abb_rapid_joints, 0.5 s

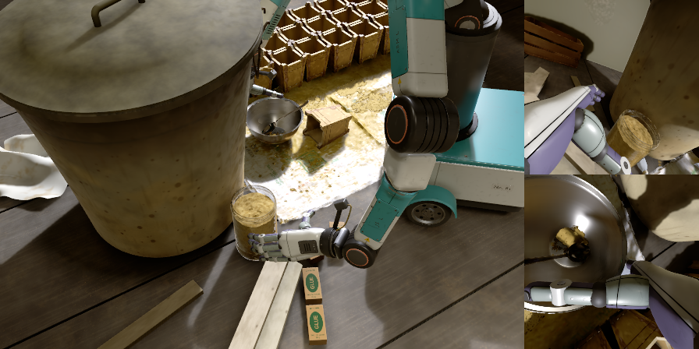R joints 75 8 -119 36 66 -36 -5, 566 -166 78, -15 -64 -76, 47 63 -62, 93, tips 104 -12 79, 27 140 92, 3 148 99, -18 141 93, -39 119 82. L joints 7 53 -47 59 50 57 81, 358 421 202, 56 -71 -43, -79 -61 0, 93, tips 15 32 109, 21 -125 104, 4 -126 109, -13 -126 105, -30 -120 82. Torso joints 6. Camera 183 1193 1204, 18 -67 -72, -98 -22 -4
T_ROB_R: MoveAbsJ [74.9,7.9,-118.8,35.7,65.6,-36.1,-4.7], vmax, fine, tool0;
T_ROB_R: g_MoveTo 93.1;
T_ROB_R: Set_thumb [103.6,-11.8,79.1];
T_ROB_R: Set_index [27.2,140.2,92.4];
T_ROB_R: Set_middle [3.0,148.1,99.2];
T_ROB_R: Set_ring [-17.8,141.3,93.2];
T_ROB_R: Set_little [-39.5,119.4,82.4];
T_ROB_L: MoveAbsJ [6.9,53.2,-47.0,58.6,50.2,56.7,80.7], vmax, fine, tool0;
T_ROB_L: g_MoveTo 93.1;
T_ROB_L: Set_thumb [15.2,31.8,109.0];
T_ROB_L: Set_index [21.2,-124.5,104.0];
T_ROB_L: Set_middle [4.3,-126.1,108.6];
T_ROB_L: Set_ring [-12.9,-126.5,105.1];
T_ROB_L: Set_little [-30.5,-120.1,82.0];
Set_torso [6.1];

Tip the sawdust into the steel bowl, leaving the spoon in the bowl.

T_ROB_R: MoveAbsJ [73.4,4.2,-117.1,31.0,67.0,-36.8,-6.9], vmax, fine, tool0;
T_ROB_R: Set_thumb [103.7,-11.9,79.7];
T_ROB_R: Set_index [27.3,139.8,92.5];
T_ROB_R: Set_middle [4.5,149.3,96.7];
T_ROB_R: Set_ring [-17.8,141.4,93.3];
T_ROB_R: Set_little [-40.0,119.2,82.6];
T_ROB_L: MoveAbsJ [6.8,53.2,-46.9,58.6,50.3,56.8,80.7], vmax, fine, tool0;
T_ROB_L: Set_thumb [15.3,31.9,109.0];
T_ROB_L: Set_index [21.2,-124.8,103.6];
T_ROB_L: Set_middle [4.3,-125.8,108.8];
T_ROB_L: Set_ring [-12.8,-126.3,105.2];
T_ROB_L: Set_little [-30.2,-120.4,81.9];
